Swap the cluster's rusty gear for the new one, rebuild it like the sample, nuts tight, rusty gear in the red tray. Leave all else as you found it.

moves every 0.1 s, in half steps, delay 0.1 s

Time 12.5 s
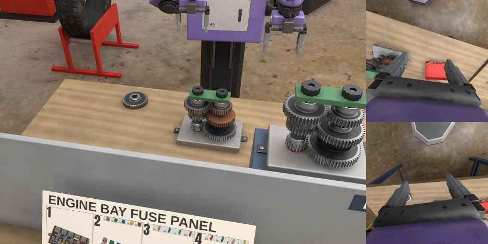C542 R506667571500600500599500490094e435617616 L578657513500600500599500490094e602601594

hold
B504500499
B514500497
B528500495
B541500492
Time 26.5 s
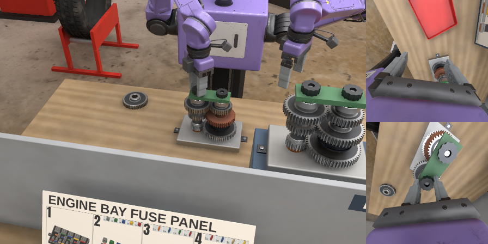C542 R509673482500600500549500413035e480601559 L578660479500600500440500420094e641624531

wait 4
R500500500500454500500
R500500500500408500500e452508481
R500500500502372500500
R500500500502358500500
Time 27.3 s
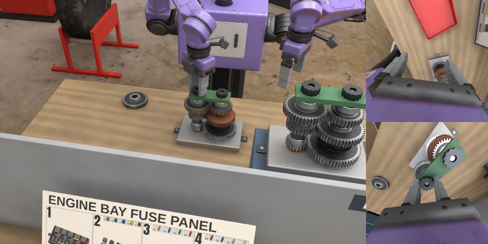C542 R509673482500600500572500430035e477601558 L578660479500600500440500420094e641624531

R502500500502354500500
R502500500502352501500e434528465
R502502500500352502500
R502502501500352502500
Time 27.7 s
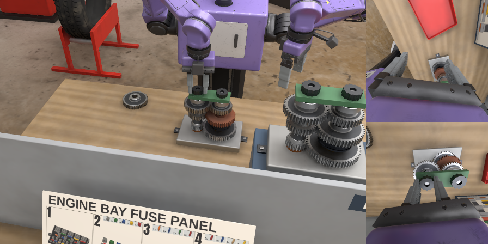C542 R509673482500600500600500504035e467604553 L578660479500600500440500420094e641624531

R502502501500352500500e444540464
R502502501500352502500
R502502501502352501500e450548463
R502502501500352502500
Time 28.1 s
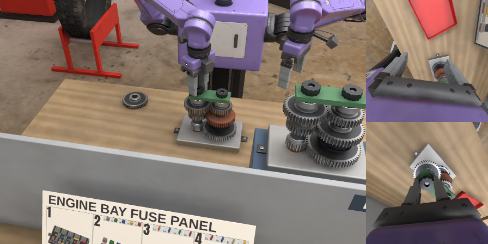C542 R509673482500600500566500576035e457610547 L578660478500600500440500420094e641624531

R502502501500352500500
R502502501502352500500e463552466
R502502501502352500500
R502502501502352500500e471558466
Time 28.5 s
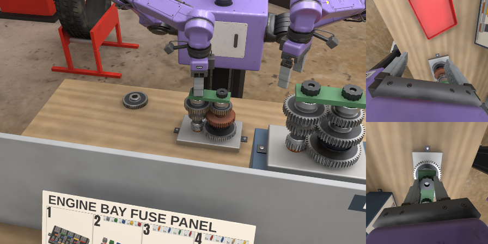C542 R509673482500600500489500599035e451617542 L578660479500600500440500420094e641624531

R502502501502352500500
R504502501502352500500
R504502501502352500500e482558467
R504502501502352500500
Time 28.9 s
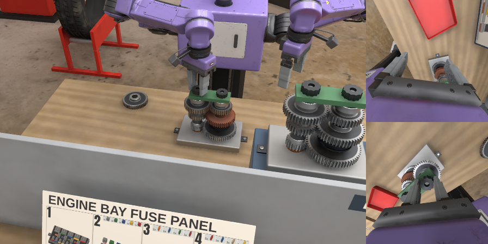C542 R509673482500600500420500560035e446626537 L578660479500600500440500420094e641624531

R504502501502352500500
R504502501502352500500e493562471
R504502501500352500500
R506502501500352500500
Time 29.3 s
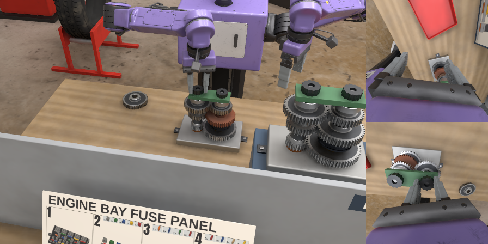C542 R508673482500600500401500483035e444634532 L578660479500600500440500420094e641624531

R506502501500352500500e506562472
R506502501500358500510
R506502501500396500500
hold
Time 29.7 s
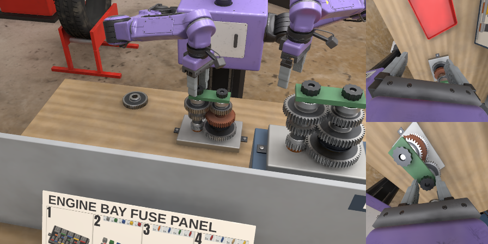C542 R509673482500600500443500418045e444644528 L578660479500600500440500420094e641624531

R502500501500476500500
R500500502500500500500
R500500500500544500500
R500500500500590500500e495468514
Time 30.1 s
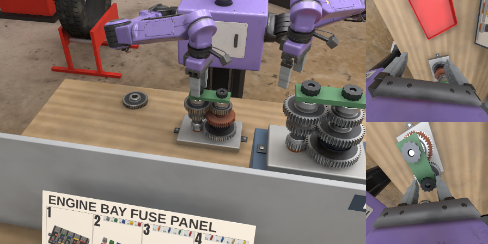C542 R509673482500600500456500410045e445647527 L578660479500600500440500420094e641624531

R500498500500624500500
R500498500500640498500
R498498500500646498500e498444525
R498500499500648498500
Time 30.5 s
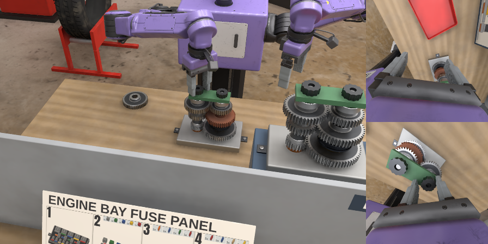C542 R509673482500600500410500455045e444640530 L578660479500600500440500420094e641624531

R498500500500648500500
R498500499500648500500e509444527
R500498500500646500500
R498498500500648500500e515448527
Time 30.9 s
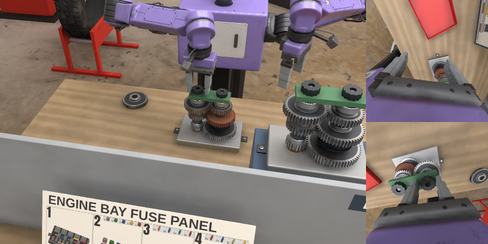C542 R509673482500600500406500535045e445631534 L578660479500600500440500420094e641624531

R498498500500648500500
R498500499498648500500
R500498498498648500500e526448533
R500498500498648500500
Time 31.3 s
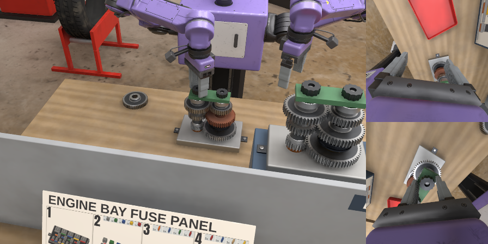C542 R509673482500600500472500596045e449620540 L578660479500600500440500420094e641624530

R498498500500648498500
R498500500500648498500e537454532
R498498499500648498500
R498498499500646500500
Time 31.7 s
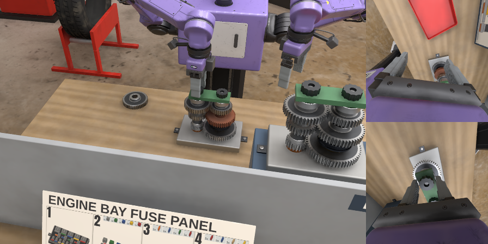C542 R509673482501600500551500586045e455612545 L578660479500600500440500420094e641624531

R498498499500646500500e549460533
R500498500500648500500
R500498500500648500500
R498498500498648500500e559468533
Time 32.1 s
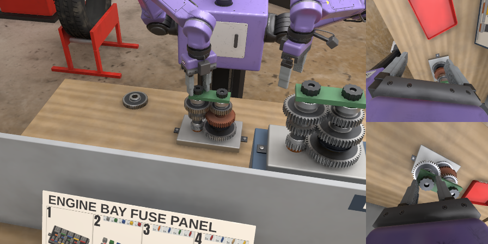C542 R509673482500600500595499532045e461607550 L578660479500600500440500420094e641624531

R498498499498648500500
R498498500498648500500
R498500500500648498500
R500498500500640498500
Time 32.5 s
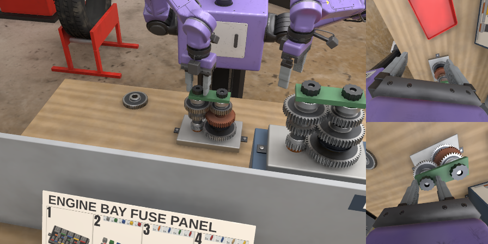C542 R509673482500600500588500452045e471602555 L578660479500600500440500420094e641624531

R500498498500602498500e543492516
R500498498498558500500
hold
R498500500500506500460
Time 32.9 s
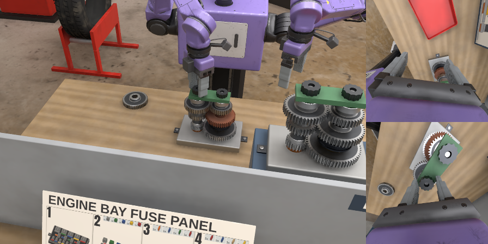C542 R509673481500600500551500414045e479601558 L578660479500600500440500420094e641624531

R500500500500502500460
R500500500500500500465
hold
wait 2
R502500500500454500500
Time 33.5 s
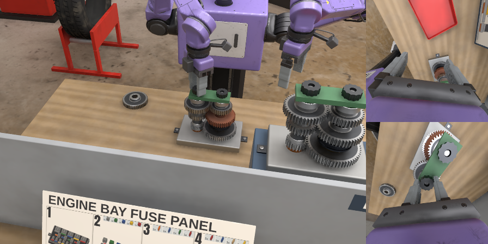C542 R509673482500600500549500413034e480601558 L578660479500600500440500420094e641624531

R502500500500408500500
R502500500500372500500e438514474
R502500500502358500500
R502500501502354500500
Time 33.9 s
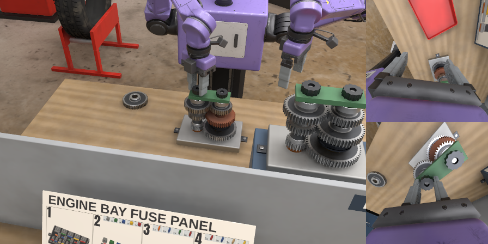C542 R509673482500600500578500437034e475601557 L578660479500600500440500420094e641624531

R502500501502352500500
R502502501500352502500e436532464
R500502502500352502500
R500502502500352502500
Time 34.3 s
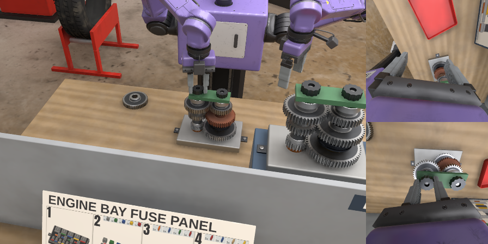C542 R509673481500600500599500513034e464605552 L578660478500600500440500420094e641624531

R500502502500352500500
R500502502502352500500e450546463
R502502501500352500500
R502502501500352502500
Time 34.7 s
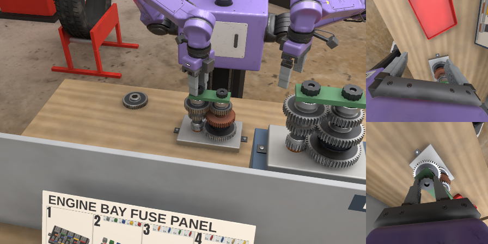C542 R509673481501600500558500582034e456611546 L578660478500600500440500420094e641624531

R502502501500352502500e462554464
R502502501500352500500
R502502500502352500500
R502502500502352500500e475558465
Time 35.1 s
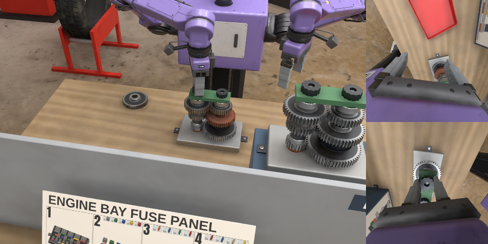C542 R509673482500600500480500598034e449619541 L578660479500600500440500420094e641624531

R502502500502352500500
R502502500502352500500
R504502499500352500500e486560468
R504502499500352500500
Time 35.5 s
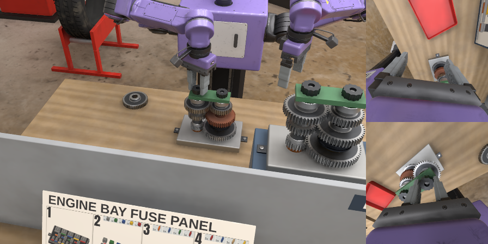C542 R509673482500600500415500552034e446628536 L578660479500600500440500420094e641624531

R504502499500352500500e494562468
R504502499500350500500
R506502499500350500500e503562470
R506502501500352500500
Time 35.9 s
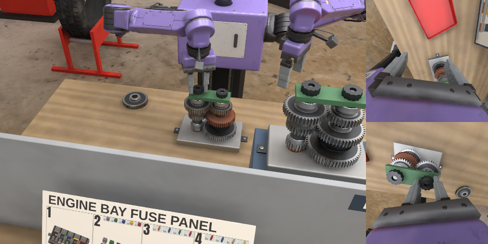C542 R508673482500600500407500463034e444639530 L578660479500600500440500420094e641624531

R506502501500360500510
R506502501500398500500e508544482
R506502501500440500500
hold
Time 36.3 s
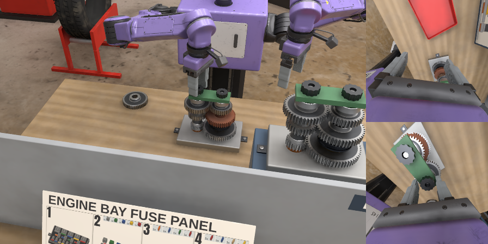C542 R509673482500600500448500414044e445645528 L578660479500600500440500420094e641624531

R500500500500500500500
R500500500500544500500
R500500500500590500500
R500500500500624500500e495452520
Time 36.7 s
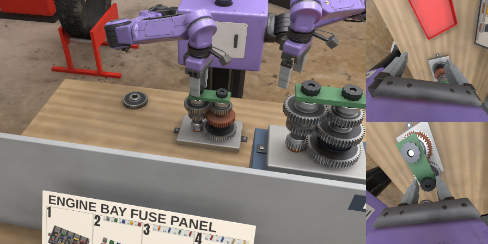C542 R509673482500600500453500412044e445646527 L578660479500600500440500420094e641624531

R498498500500640498500
R498498500500646498500
R498498500498648500500e500444527
R500500500500648500500
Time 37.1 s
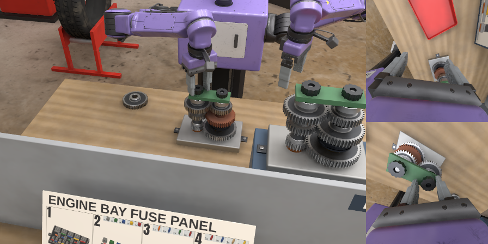C542 R509673482501600500406501465044e444638531 L578660479500600500440500420094e641624531

R500500498500648500500
R500500498500648500500e513446528
R498498499498648500500
R498498500498646500500
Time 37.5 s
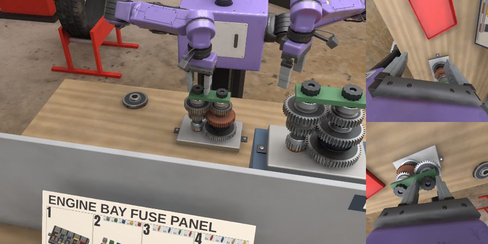C542 R509673482500600500411500545044e446629535 L578660479500600500440500420094e641624531

R498498500500646500500e522448532
R498498500500648500500
R498498499500648498500
R498498499500648500500e533450533
